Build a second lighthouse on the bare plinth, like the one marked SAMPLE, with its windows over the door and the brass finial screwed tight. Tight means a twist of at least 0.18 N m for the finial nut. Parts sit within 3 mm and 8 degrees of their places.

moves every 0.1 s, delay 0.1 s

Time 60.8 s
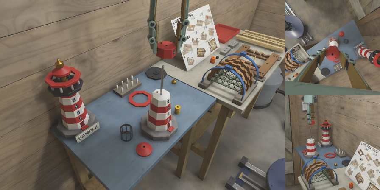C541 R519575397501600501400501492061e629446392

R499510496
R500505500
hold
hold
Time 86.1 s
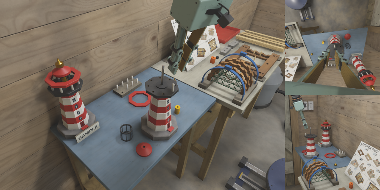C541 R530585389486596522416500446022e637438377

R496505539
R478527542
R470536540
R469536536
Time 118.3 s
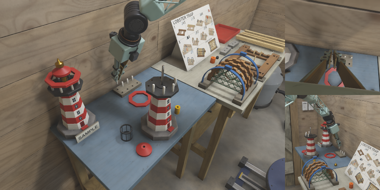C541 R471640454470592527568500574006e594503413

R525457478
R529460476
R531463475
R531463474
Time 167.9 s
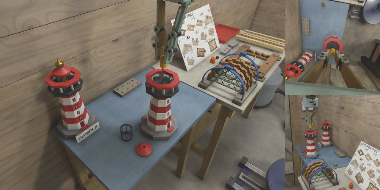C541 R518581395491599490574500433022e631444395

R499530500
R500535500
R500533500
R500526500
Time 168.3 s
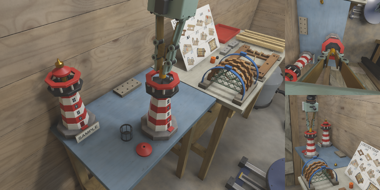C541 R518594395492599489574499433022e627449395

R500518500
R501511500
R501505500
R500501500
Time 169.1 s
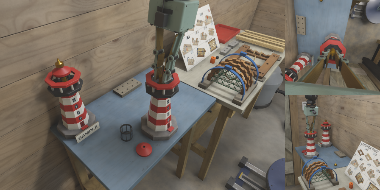C541 R518600395491599490574500433022e624452395

hold
hold
R500498500
R500494500
R500487500
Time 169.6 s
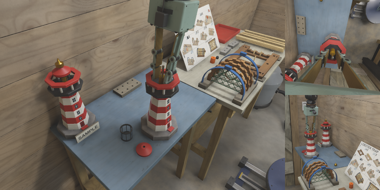C541 R518600395491599490574500433034e624452395

R500480500
R500479500
R500484500
R500492500
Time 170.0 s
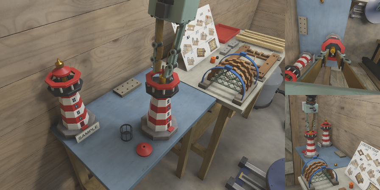C541 R518593395491599490574500433034e626449395

hold
R500499500
hold
hold
R496495496500500500531
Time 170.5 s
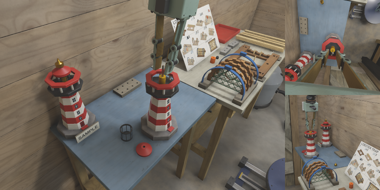C541 R518591395491599490574500433034e627448395

R490491490501499500500
R479491477502497499500
R469497467502496498500
R462508462502495498500
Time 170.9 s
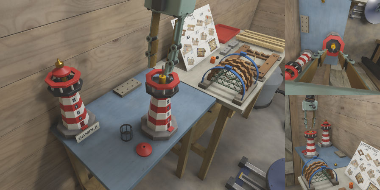C541 R514588391491599490575500434061e625450392

R461519466503494499500
R465534476503493499500
R470547487502493499500
R476554497502494500500
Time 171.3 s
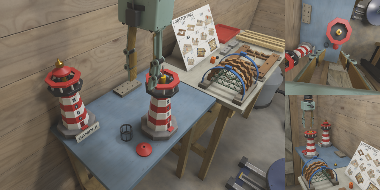C541 R499594378497600494580499441065e611466384

R481556503502495501500
R484557507502495501500
R485557509502495501500
R487553509502495501500
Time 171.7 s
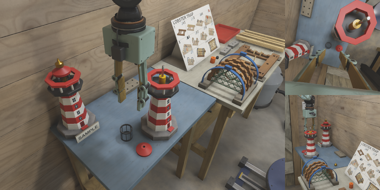C541 R490616378500600497585499447065e599485383

R489549507502496501500
R491542507502497501500
R493538505501497501500
R496529503
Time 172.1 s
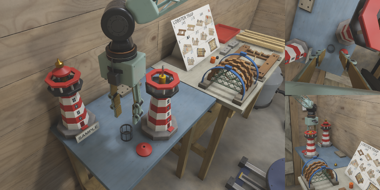C541 R486636381501600499588499452065e592502383

R497520502
R499510501
hold
R500500500
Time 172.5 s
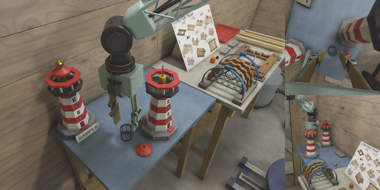C541 R485645382501600499589499454065e590508384

hold
R500502500
R500507500
R500514500
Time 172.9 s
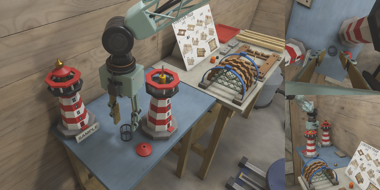C541 R485645382500600500589500454065e590507384

R500518500
R501516500
R500510500
hold
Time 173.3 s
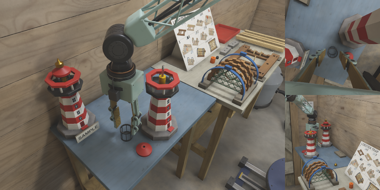C541 R485651382500600500589499454065e588511383

hold
hold
R500500500501500500460
R500500500501500500460
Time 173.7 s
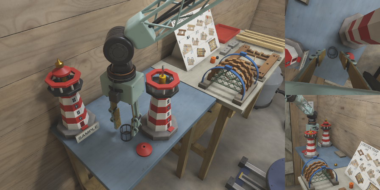C541 R485652382500600500589500454065e588511383

R500500499500500500460
R500500500500500500469
hold
hold
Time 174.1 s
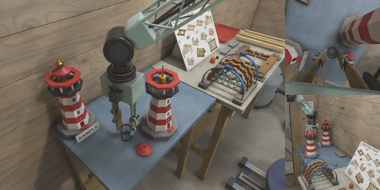C541 R485652382500600500589500454048e588511383

R500495500
R500487500
R501473500
R501458500
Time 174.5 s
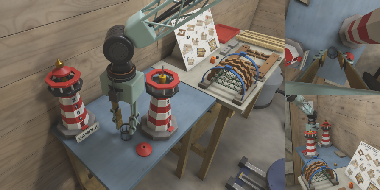C541 R484650382500600500589500454047e589510383

R501447502
R501442506
R502443511
R503443514
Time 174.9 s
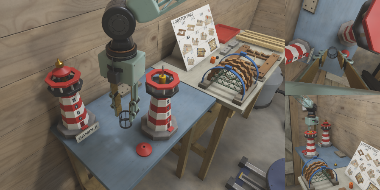C541 R485631383499600501589501454047e594497384

R504443516
R505444517
R507445517
R511445516
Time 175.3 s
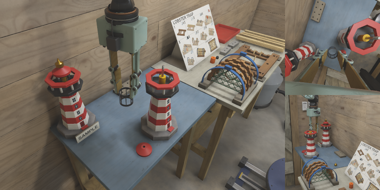C541 R487607389499600500589501454047e599485387

R516447514
R524449512500499499500
R532455508
R541461505
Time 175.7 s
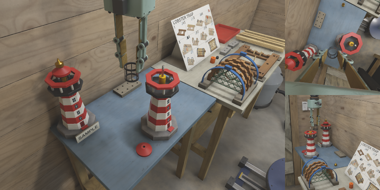C541 R493586395499600500589501454047e608471390

R545470502
R545478500500500497500
R538488499
R528498498
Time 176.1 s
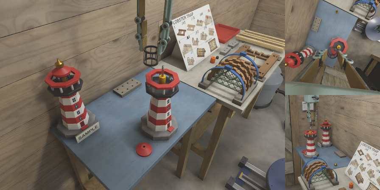C541 R510573396497600500589502455047e624451391

R516507499
R507511500
R501514500
R500514500
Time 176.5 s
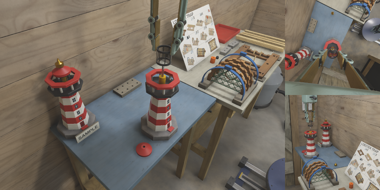C541 R518574395500600500589500455047e628446390

R500513500
R500513500
R500513500
R500513500
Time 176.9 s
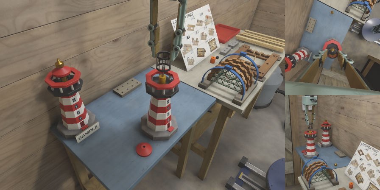C541 R518579395501600500589499455047e626449390

R500513500
R500513500
R500513500
R500513500
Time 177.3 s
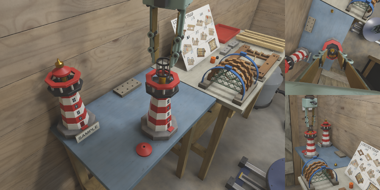C541 R518585395501600500589499455047e625450391

R500513500
R500513500
R500512500
R499511500
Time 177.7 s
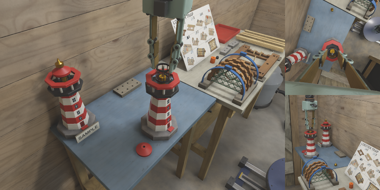C541 R518590395501600500589499455047e623452391

R500508500
R500504500
hold
R500500500
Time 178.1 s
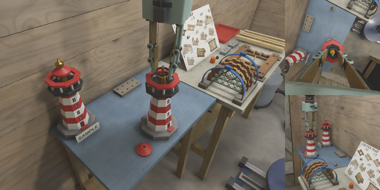C541 R518594395501600500589499455047e622453391

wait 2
R500501500
R500503500
R500506500
R500506500
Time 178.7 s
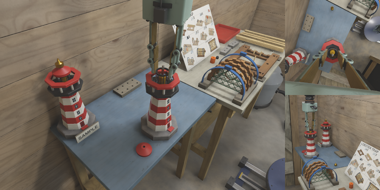C541 R518594395501600500589500455047e622454391

R500506500
R500504500
R500504500
hold
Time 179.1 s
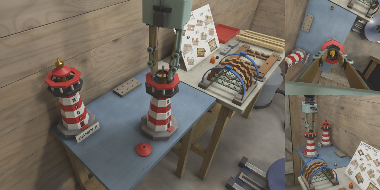C541 R518597395500600500589500455047e621455391

hold
R500501500499500500530
hold
hold
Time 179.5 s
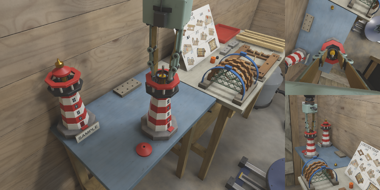C541 R518597395500600500589500455047e621454391

hold
hold
hold
R500496500
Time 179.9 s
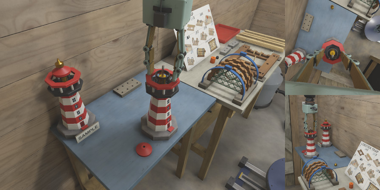C541 R518597395500600499589499455078e621455391

R500489500
R496484492501500500500
R489485478503500499500
R481495464504500498500
